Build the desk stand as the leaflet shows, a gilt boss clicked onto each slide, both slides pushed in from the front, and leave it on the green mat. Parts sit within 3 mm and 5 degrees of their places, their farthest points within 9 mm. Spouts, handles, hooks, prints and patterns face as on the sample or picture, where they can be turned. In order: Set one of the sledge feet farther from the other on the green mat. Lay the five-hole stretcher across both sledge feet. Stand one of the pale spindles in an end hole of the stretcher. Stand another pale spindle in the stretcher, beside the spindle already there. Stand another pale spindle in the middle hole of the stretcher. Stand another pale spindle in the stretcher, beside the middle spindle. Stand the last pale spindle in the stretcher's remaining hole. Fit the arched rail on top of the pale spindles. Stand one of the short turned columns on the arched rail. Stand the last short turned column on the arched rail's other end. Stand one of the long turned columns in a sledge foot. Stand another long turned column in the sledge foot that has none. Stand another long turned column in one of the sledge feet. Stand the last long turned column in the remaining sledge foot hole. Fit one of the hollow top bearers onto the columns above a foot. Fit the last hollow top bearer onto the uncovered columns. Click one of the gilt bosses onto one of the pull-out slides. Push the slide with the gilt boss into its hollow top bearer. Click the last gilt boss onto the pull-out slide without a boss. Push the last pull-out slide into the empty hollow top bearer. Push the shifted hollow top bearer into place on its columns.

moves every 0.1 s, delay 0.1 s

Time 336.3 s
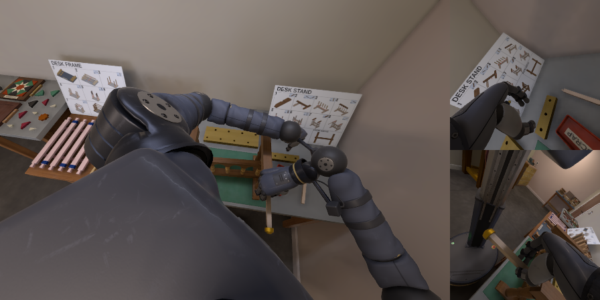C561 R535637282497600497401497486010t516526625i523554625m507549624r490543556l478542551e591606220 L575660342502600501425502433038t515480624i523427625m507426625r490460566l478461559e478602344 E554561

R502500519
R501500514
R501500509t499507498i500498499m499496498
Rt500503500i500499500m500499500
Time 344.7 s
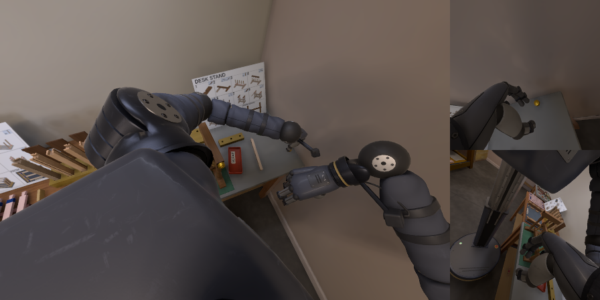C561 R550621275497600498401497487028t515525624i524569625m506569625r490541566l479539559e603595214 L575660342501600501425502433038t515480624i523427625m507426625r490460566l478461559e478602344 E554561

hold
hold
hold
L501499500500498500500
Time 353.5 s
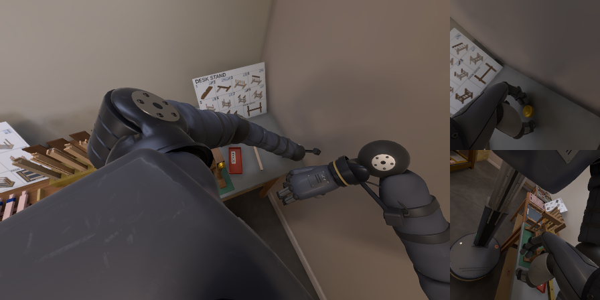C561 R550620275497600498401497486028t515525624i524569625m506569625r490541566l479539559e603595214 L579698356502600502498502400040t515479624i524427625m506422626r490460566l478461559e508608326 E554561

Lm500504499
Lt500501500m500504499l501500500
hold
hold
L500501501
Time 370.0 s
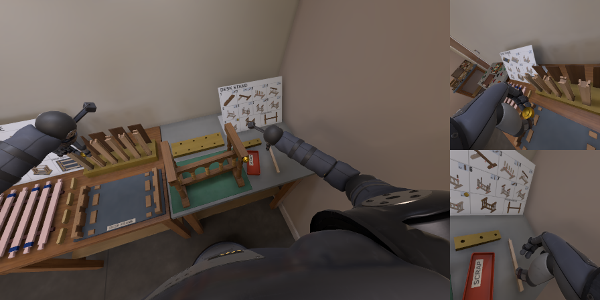C555 R557666372499600502560499580026t515526625i524568625m506568625r490540566l478539560e597611291 L371625332498600501594502466019t514474624i523440625m506439625r490458556l478458551e372576245 E482555

R511522505500519499500e480508506
R511522505500519499500e480507507
R511523505500519499500e478507507
R511523504500520500500e477507508
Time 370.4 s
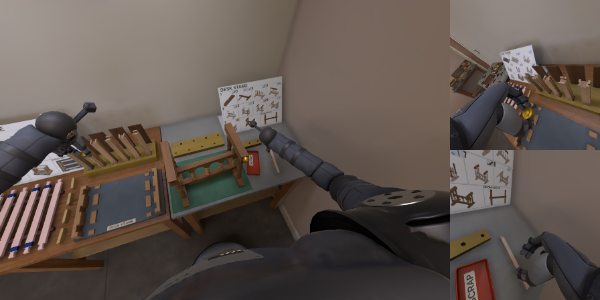C555 R562676374501600501580499560026t515526625i524568625m506568625r490540566l478539560e588615293 L371625332498600501594502466019t514474624i523440625m506439625r490458556l478458551e372576245 E482555

R511524504500520500500
R510522504500518499500
R506514502500511499500
hold
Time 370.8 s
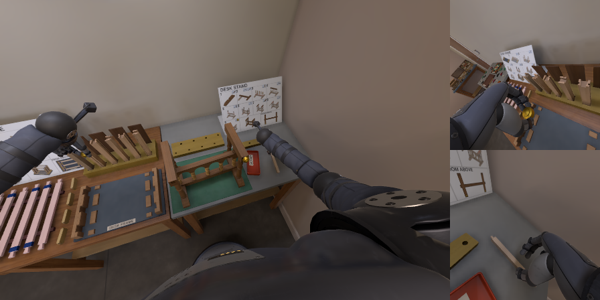C555 R566686376501600501594498535026t515526625i524568625m506568625r490540566l478539560e578617296 L371625332498600500594502466019t514474624i523440625m506439625r490458556l478458551e372576245 E482555

R501500500
hold
R501501500500501500500
R505509502500507500500
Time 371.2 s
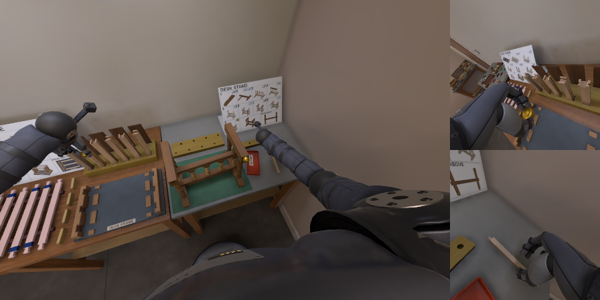C555 R567688376502600501595498532026t515526625i524568625m506568625r490540566l478539560e576617297 L371625332498600501594502466019t514474624i523440625m506439625r490458556l478458551e372576245 E482555

R508517503500513500500
R506517502500513500500
R504511501500509500500
hold
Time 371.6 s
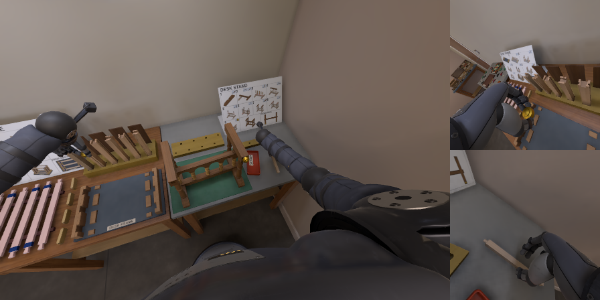C555 R569693376502600500598498518026t515526625i524568625m506568625r490540566l478539560e570617300 L371625332498600500594502466019t514474624i523440625m506439625r490458556l478458551e372576245 E482555

R501501500
hold
hold
hold
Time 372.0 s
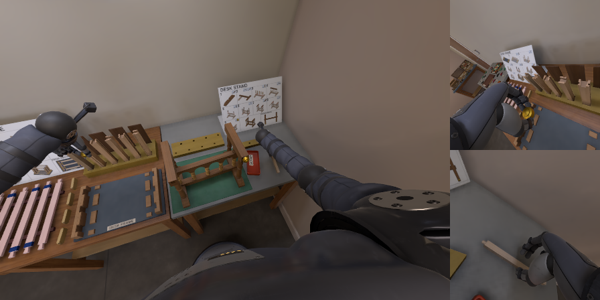C555 R570694377502600500599498515026t515526625i524568625m506568625r490540566l478539560e568616302 L371625332498600501594502466019t514474624i523440625m506439625r490458556l478458551e372576245 E482555

R501503499
R502506499500501499500
R502511499
R501513500
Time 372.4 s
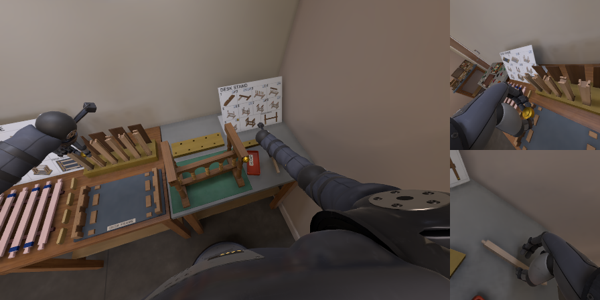C555 R570696376502600500599498514026t515526625i524568625m506568625r490540566l478539560e568616302 L371625332498600500594502466019t514474624i523440625m506439625r490458556l478458551e372576245 E482555

R501512499 Lt501485496
R500508500
hold
R500501500
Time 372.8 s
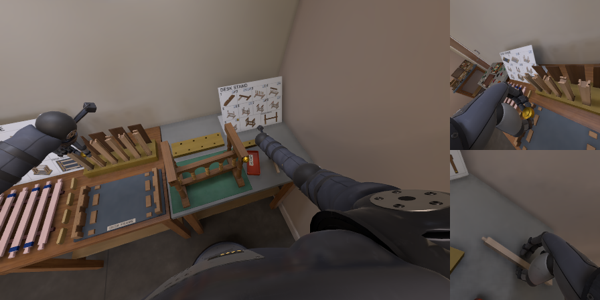C555 R571700376502600500599497514026t515526624i524568625m506568625r490540566l478539560e564616303 L371625332498600500594502466019t514474624i523440625m506439625r490458556l478458551e372576245 E482555

Rt500504500i500497500m500497500
Rt500505500i500496500m500496500
Rt500505500i500496500m500496500
R501501499t500506499i500496500m500496500
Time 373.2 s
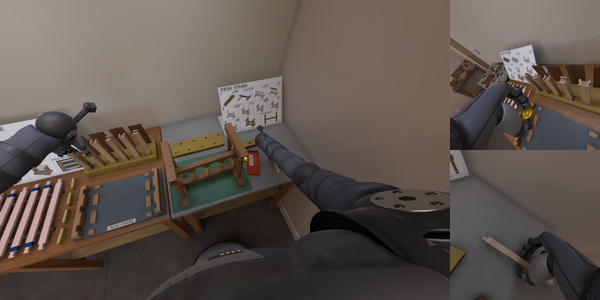C555 R571700377502600501599498514022t515528625i524565625m506565625r490540566l478539560e564616303 L371625332498600501594502466019t514474624i523440625m506439625r490458556l478458551e372576245 E482555

Rt501506499i500496500m500496500
Rt500505500i500496500m500496500
Ri500496500m500496500
Rt500499500i500496500m500496500
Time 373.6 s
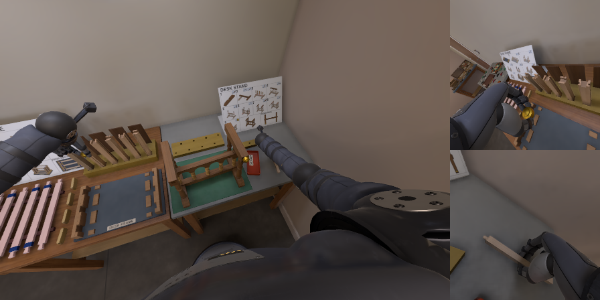C555 R571701376502600501599498514012t515533624i524561625m506561625r490540566l478539560e564616303 L371625332498600501594502466019t514474624i523440625m506439625r490458556l478458551e372576245 E482555

Rt500503499i500499500m500499500
Rt501508498i499498499m500498499r500500498l500500498
Rt501511497m500498498r500500497l501500497
Rt501510497i499497499r500500497
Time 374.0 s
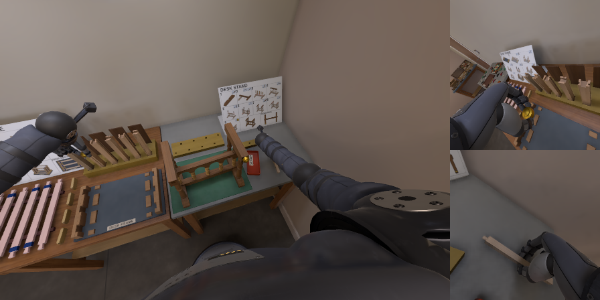C555 R571700376502600501599498514010t515534624i523559625m506559625r490540565l478539559e564616303 L371625332498600501594502466019t514474624i523440625m506439625r490458556l478458551e372576245 E482555

Ri500496498m500496498r500500497l501501497
Ri500495499r500500497
Rt500508498r500500497l500500498
Rr500500497l500500498
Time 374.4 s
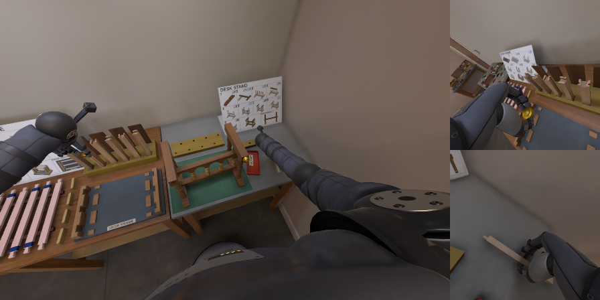C555 R571701376502600500599497514009t515535624i524559625m507560625r490540561l479540555e564616303 L371625332498600501594502466019t514474624i523440625m506439625r490458556l478458551e372576245 E482555

R500497500
R500491500r500501497l500501498
R500480501500499501500
R500470501501496503500
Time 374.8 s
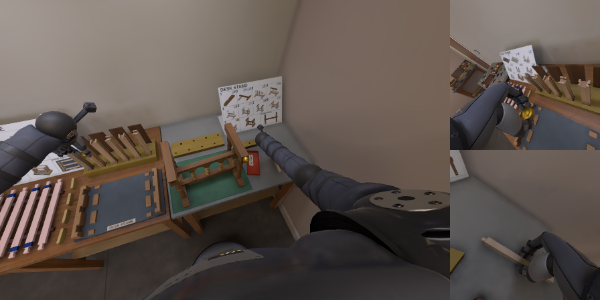C555 R571698376503600500599497514009t515535624i524559626m507560625r490541558l478540553e565616302 L371625332498600500594502466019t514474624i523440625m506439625r490458556l478458551e372576245 E482555

R499458502502492507500r500501499l500501498
R498450501503488509500e544496484
R496446500504486511500e544491484
R493447497503486513500t501509497r499501499e540490485
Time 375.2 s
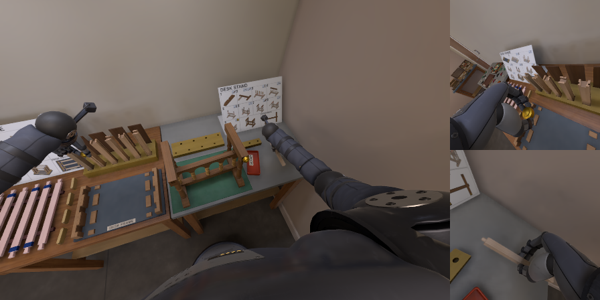C555 R570679377492600504596506527009t515535624i524559626m507560625r490542556l478542551e580616296 L371625332498600500594502466019t514474624i523440625m506439625r490458556l478458551e372576245 E482555

R490448495503486513500e535489486
R487450492504485513500
R485453488504485514500
R482456485503486514500
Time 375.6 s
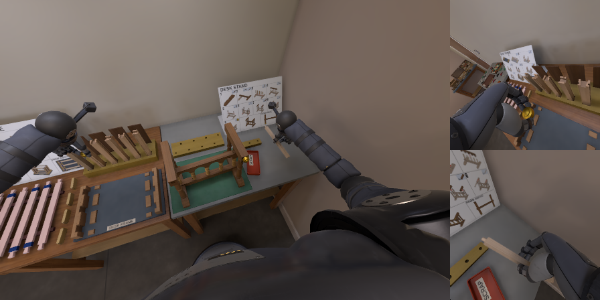C555 R564658374473596505586521547009t515535624i524559626m507560625r490542556l478542551e595612290 L371625332498600500594502466019t514474624i523440625m506439625r490458556l478458551e372576245 E482555

R480459482503486514500
R478462480503486514500
R475466477503487515500
R472469475504487515500
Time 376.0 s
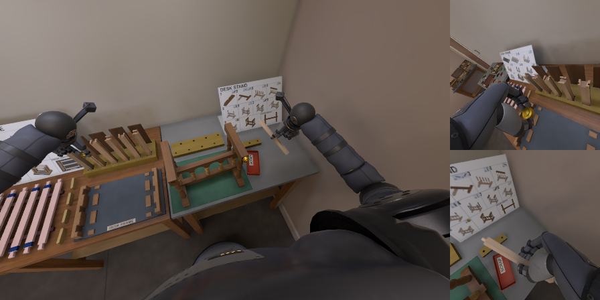C555 R555640366454589502568534564009t515535624i524559626m507560625r490542556l478542551e604608284 L371625332498600500594502466019t514474624i523440625m506439625r490458556l478458551e372576245 E482555

R470472473504487515500
R469475471503487515500e507500483
R467480469503488515500
R466483468504488515500 L501500500
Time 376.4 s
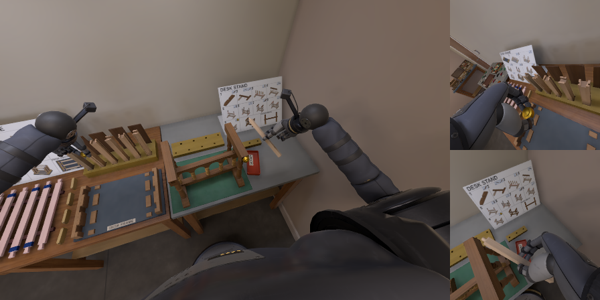C555 R541629354436577496547543577009t515535624i524559626m507560625r490542556l478542551e608608277 L371625332498600500594502466019t514474624i523440625m506439625r490458556l478458551e372576245 E482555

R463487467504488516500 L507498499500502500500
R462491467504488516500t502508498i499495498r500501500 L515495497500505500500
R461495466504488516500 L527492494500510500500
R460499465505489516500 L539489492500514499500
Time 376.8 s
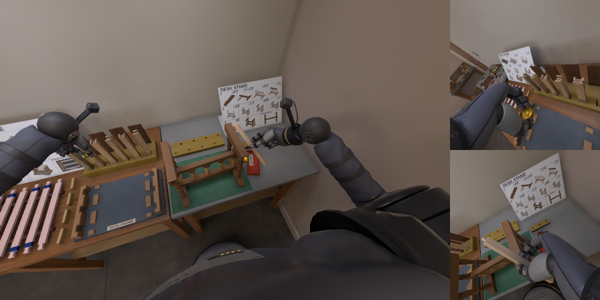C555 R525623339422561487522546586009t515535624i524559625m507559625r490543556l478542551e606613267 L375624331498600501592502461019t514474624i523440625m506439625r490458556l478458551e372576244 E482555

R460504466505489516500 L547488491500516499500
R460509467505489516500 L550489491500518499500
R459515469505490516500 L552493493500518499500e502500505
R459521472505491516500 L553496494500518499500e504502509
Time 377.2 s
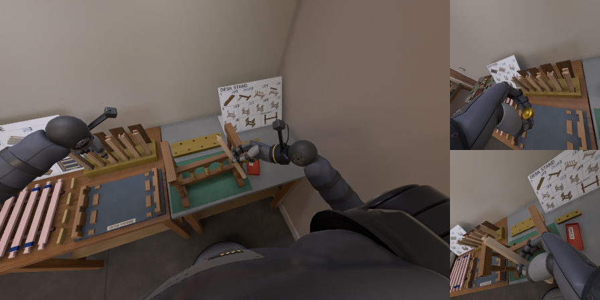C555 R507625325412543477497541591009t515534624i524559625m507559625r490543556l478542551e601619255 L395619328499600501580502440019t514474624i523440625m506439625r490458556l478458551e371576244 E482555

R460527475506491516500 L553498494500518500500e505504511
R461533478507491515500 L553501494500519500500e507506513
R464539483507491515500 L553503494500519499500e509508514
R467545489507492514500 L552507494500518499500e511510515
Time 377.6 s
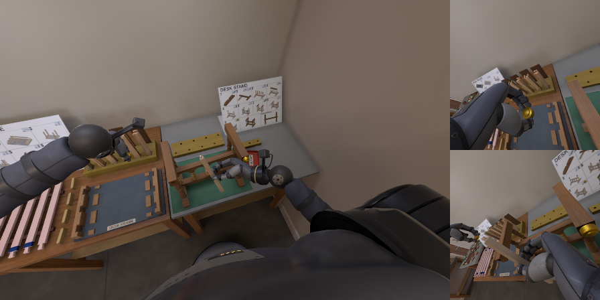C555 R490636313409524468475530592009t515534624i524559625m507559625r490543556l478542551e594623246 L418619325499600502561502421019t514474624i523440625m506439625r490458556l478458551e374577248 E482555

R473549496506494513500 L549509494500517500500e512510516
R477550501506494512500 L547511494500517500500e513511516
R480551506507494511500 L547513493500518500500e515512516
R482552510508495510500 L548516492500518500500e516514516
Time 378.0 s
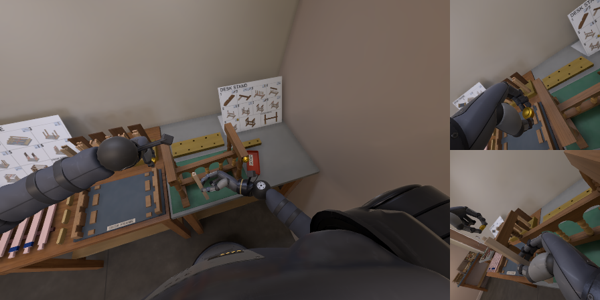C555 R477659312409507459460514591009t515534624i524559625m507559625r490543556l478542551e575631248 L441623322500600502535502406019t514474624i523440625m506439625r490458556l478458551e380583257 E482555

R487550513507496509500 L549519491500518500500e518515515
R492546513506497507500 L548521490500518500500e519515514
R496534510504499504500 L546522491500517500500
R499524505502500501500 L542523490500516500500
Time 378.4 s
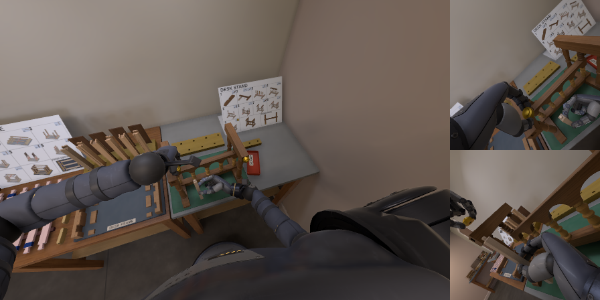C555 R473675316411500455455502589009t515534624i524559625m507559625r490543556l478542551e559634257 L459631319499600502513502401019t514474624i523440625m506439625r490458556l478458551e386588262 E482555

R500514501 L532518490500513500500
R500508499 L520511493500508500500
L509506497500504499500
hold
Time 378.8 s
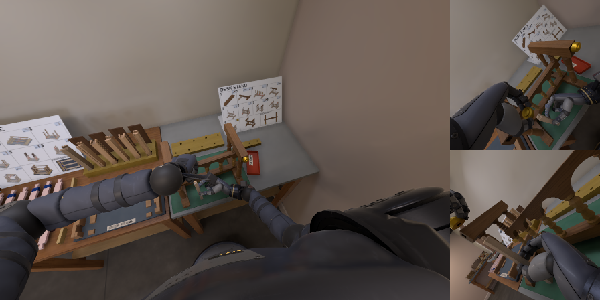C555 R473680317411500455455500589009t517535624i524559625m507559625r490543556l478542551e553634262 L471638316499600502497502400019t514474624i523440625m506439625r490458556l478458551e392593266 E482555

hold
hold
Rt499509497m499496499
hold
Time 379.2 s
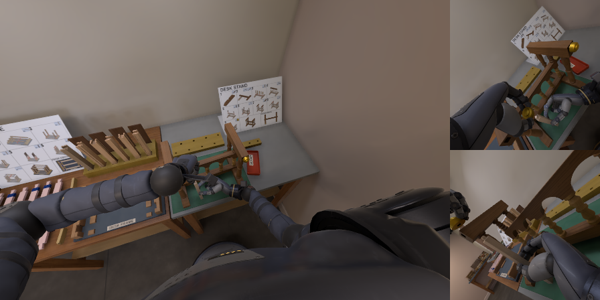C555 R473680317411500455455500589009t517535624i524559625m507559625r490543556l478542551e553634262 L471638316500600502496502400019t514474624i523440625m506439625r490458556l478458551e393594265 E482555

hold
L500500500
Rt498508498 L500501500
R501503499500499499500 L500505500
L499510501
R501503499500500499500 L497516502
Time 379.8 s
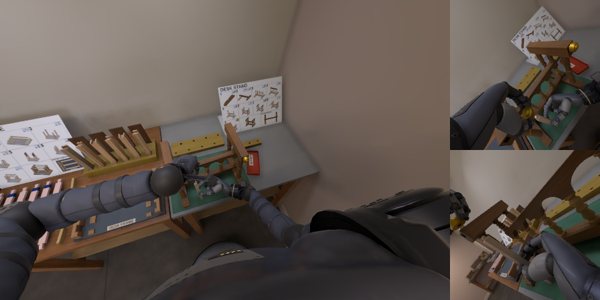C555 R473680317411500455455500589009t516535624i524559625m506559625r490543556l478542551e553634263 L471639316500600502496502400019t514474624i523440625m506439625r490458556l478458551e393594265 E482555

R501503499 L497520502e500504496
L498519502t503485497
L498515502
L499512501
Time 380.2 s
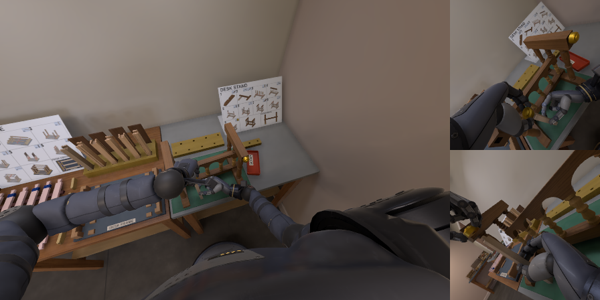C555 R473680317411500455455500589009t516535625i524559625m506559625r490543556l478542551e553634263 L471646317500600502496502400019t514474624i523440625m506439625r490458556l478458551e393596263 E482555

L500509500
L500506500
L500503500
Rt497508497 L500502500
